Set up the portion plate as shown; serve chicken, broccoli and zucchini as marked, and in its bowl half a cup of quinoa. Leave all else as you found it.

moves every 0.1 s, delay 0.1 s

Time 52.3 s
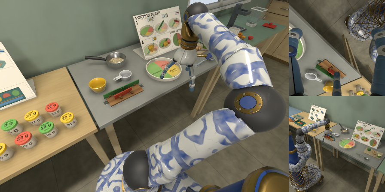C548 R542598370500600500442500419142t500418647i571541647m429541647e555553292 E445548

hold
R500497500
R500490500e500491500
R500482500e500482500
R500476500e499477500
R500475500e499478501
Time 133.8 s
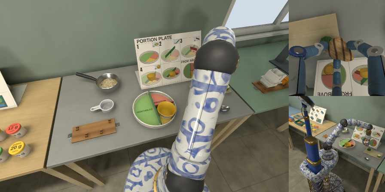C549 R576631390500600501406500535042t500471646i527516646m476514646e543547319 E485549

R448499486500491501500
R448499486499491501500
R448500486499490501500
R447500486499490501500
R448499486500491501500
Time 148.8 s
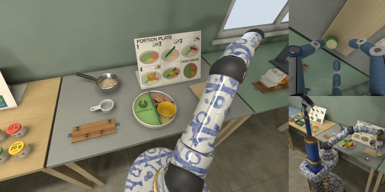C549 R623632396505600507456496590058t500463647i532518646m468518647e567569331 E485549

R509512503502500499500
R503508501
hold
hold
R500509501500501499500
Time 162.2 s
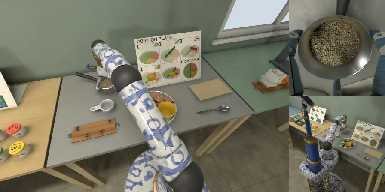C549 R443647406494599509558496581135t500424646i565538647m434538646e487572329 E485549

Rt500496500m501499501
Rt500500501i489494503m508495503
Rt500510504i478487504m518489504
Rt500518505i473484503m526484503
R501498499i474484503
R501490498500501500500
R502479497500502500500i475484503
R505468494500504500500
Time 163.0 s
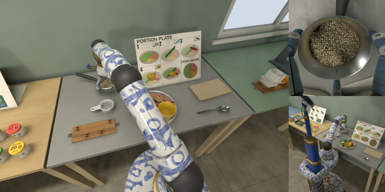C549 R444646405494599509559496581132t500422647i562536647m438535647e487572329 E485549

R511463489500507501500t500516504i476483503
R520466483499511502500
R528474477499515503500m524484503
R534484473499517504500
R536490471499518504500
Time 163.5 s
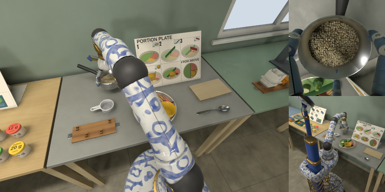C549 R453630397493599509573499568132t500422647i563535647m438535647e495553317 E485549

R538493470498518504500
R538494470498519504500t500515504i476483503m523484503
R538494471498519504500
R538494471499519504500i477482502m523483502
R537494471499518504500
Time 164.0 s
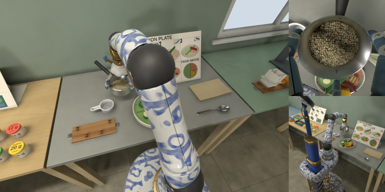C549 R471628383489599510591505542132t500421647i563535647m438535647e506541304 E485549

R537494470498518504500
R537494470498518504500
R538494471498518504500m522483502
R537494472499517506500
R535495475500515509500i478482502
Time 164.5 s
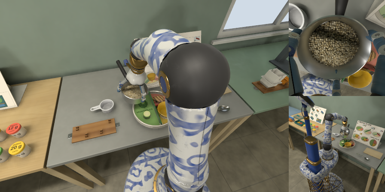C549 R490626367486598513599513510132t500421647i563534647m438534647e520532287 E485549

R531495481501511513500
R526496487503506516500
R521497492504502518500i479482502m521483502
R518498494504501518500
R516500496504500518500
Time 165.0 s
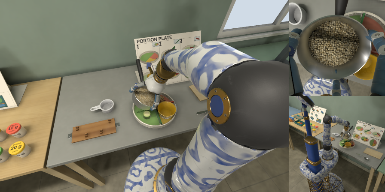C549 R506624358461590520591541494132t500420646i563534647m438534647e534530273 E485549

R514501496504500518500
R514502496505500518500
R513502496505500518500
R511502497505500517500i480481502m520482502
R509503498504500515500
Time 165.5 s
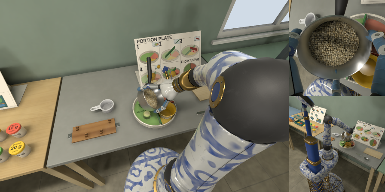C549 R511624357437573526575566498132t500420647i563534647m437534647e533530277 E485549

R507503498504500512500
R506502498503500510500
hold
hold
R500499500500500501500
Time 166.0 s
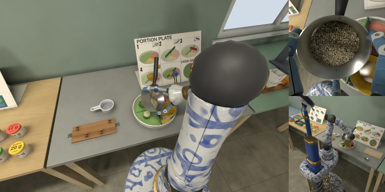C549 R515625356424557530560580502132t500420646i563534647m437534647e530532288 E485549

hold
R501499500t500517504i481480502m519482502
hold
hold
hold
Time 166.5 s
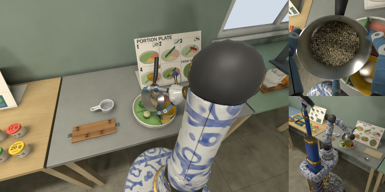C549 R515625356423556530560580501132t500421646i563533647m437533647e530532289 E485549

R504498509489508506500
R507497517478515512500
R507498515483512511500
R504498503497503508500i482480502m517482503
R501499489516493503500
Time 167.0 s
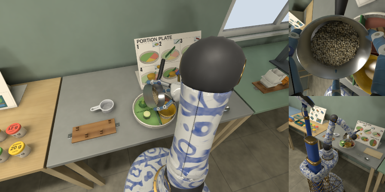C549 R517625361421554529548584476132t500421646i563533647m437533647e528534297 E485549

R499499481530486499500
R497499476536483497500
R497499477535483497500e504502507
R499500485523489500500
R502500495507497504500
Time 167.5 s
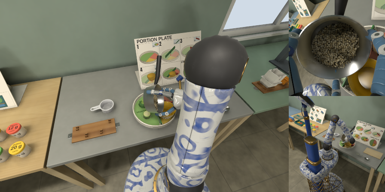C549 R516624352414539533549583528132t500420646i563533647m437533647e531535299 E485549

R506500508488505510500
R508499518473510514500t500522506i468485500m532485500
R509500524465513515500
R509500522466512514500
R506499513479507510500
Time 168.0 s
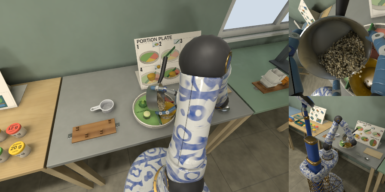C549 R519624357411532533535594501131t500423647i562536647m437536647e531540310 E485549

R503499503496502506500
R500499489516497501500t500519503i469480500m532481500
R498500479532493496500
R496500474539491494500
R496500475538491495500t500519503i468480500m533480500e515502500
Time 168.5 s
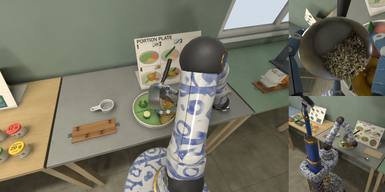C549 R520624355409523535529595512130t500425648i561537646m437537646e535543314 E485549

R498500484525494498500e516503501
R501500495507498503500e515503502
R505500509486502508500e510504506
R508500520470504512500e505506509
R509500524463505513500e506505506
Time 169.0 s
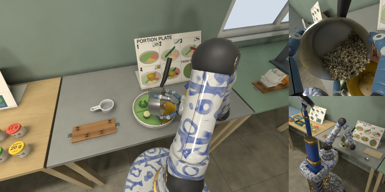C549 R520624351407514535526591532130t500426647i560538646m437537645e541544316 E485549

R508500523464505512500e505505505
R505499515478504508500e503504504
R502499504495501503500t500519503i468479500
R499499489516499498500
R496499479532498494500e515497492
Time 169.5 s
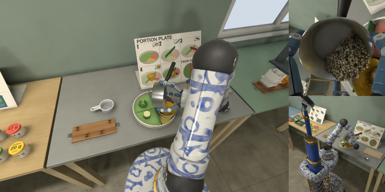C549 R523625360407514533510599486129t500426647i561538646m437537645e543547319 E485549

R494500474539497493500e518498492
R495500475538497493500
R497500484525498496500
R501499496507499500500e509502499
R504500509486499506500e507502500
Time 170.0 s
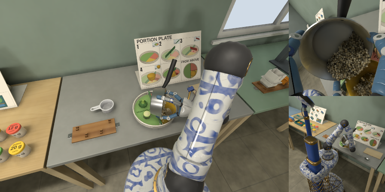C549 R521625349407504536519589542129t500426647i560538646m437537645e549547317 E485549

R507500520470500510500e502503503
R507500525462501511500e497503507
R507499524463502511500e495503508
R505499515477502507500
R502499504495501503500
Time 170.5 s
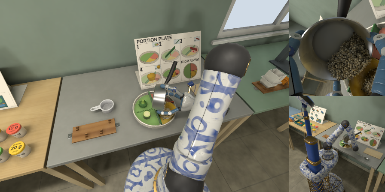C549 R524625359406506533503599490129t500426647i561538646m437537645e550549320 E485549

R498499490516500498500e511498493
R496500479532500493500e515497489
R495499473540500491500
R494499475538500492500
R496499484524500496500
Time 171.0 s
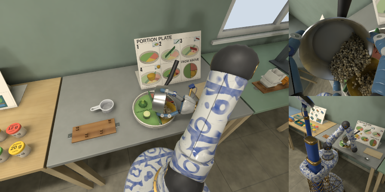C549 R523625353406501535510596525129t500427647i561538646m437537645e555549317 E485549

R500499495507499500500
R503500510486499505500
R505500519472499508500
R504499514478499506500
R502499505
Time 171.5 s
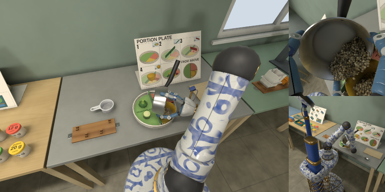C549 R523625353406498534507597525129t500426647i560538646m437537645e556550318 E485549

hold
R500499500500501500500
hold
hold
R500499500501500500500
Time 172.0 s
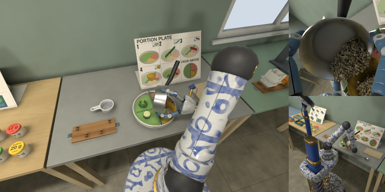C549 R524625354406499534505598517129t500426647i560538646m437537645e555550318 E485549

hold
hold
hold
hold
hold
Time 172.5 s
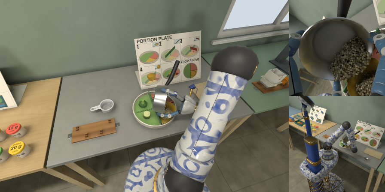C549 R524625354406499534505598517129t500426647i560538646m437537645e555550318 E485549

hold
hold
hold
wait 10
R503498511484500505500
R505498521471499509500
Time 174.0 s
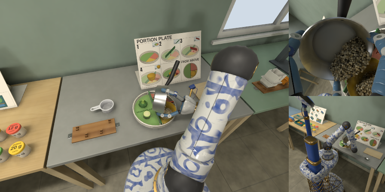C549 R524625354406499534505598517129t500426647i560538646m437537645e555550318 E485549

R503498516478499507500
R501499503494500502500e505499497
R498498489515501497500
R496499479532502493500
R494499474539502491500
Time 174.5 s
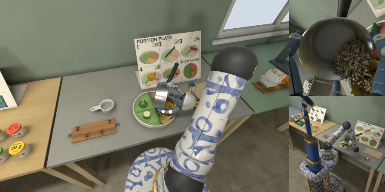C549 R525625358406499534498600497129t500426647i561538646m437537645e556550319 E485549

R494498474538502492500
R496498483524500495500
R499499496507499499500
R503500510486498505500
R506500521469498509500
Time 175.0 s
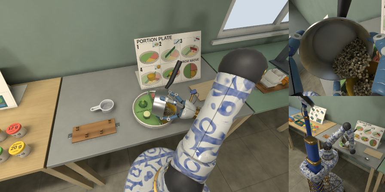C549 R523624349407493535510589544129t500426647i561538646m437537645e560551317 E485549

R507500526462498511500
R507499524463498510500e500502502
R505499515477499507500e505501498
R503499504495500502500e507500495
R498499490516502497500
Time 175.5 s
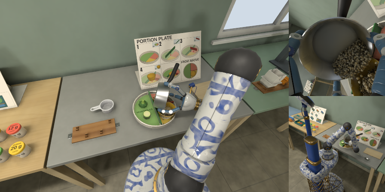C549 R526625360406497533493599490129t500426647i561538646m437537645e559552319 E485549

R495498479532503493500
R494498473539504491500
R494499474538503492500
R496499484524502495500
R500499496506500499500
